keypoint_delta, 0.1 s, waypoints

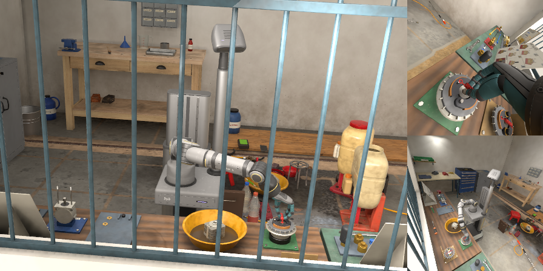R 348 885 1526, 0 100 7, 100 0 -6, 7, tips 13 28 105, 18 48 105, 3 48 105. Base. Camera 1796, 2 35 94, 100 -5 0

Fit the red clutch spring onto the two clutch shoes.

R500507499507501502494500503t501512496i499492497m500496498 B500500501
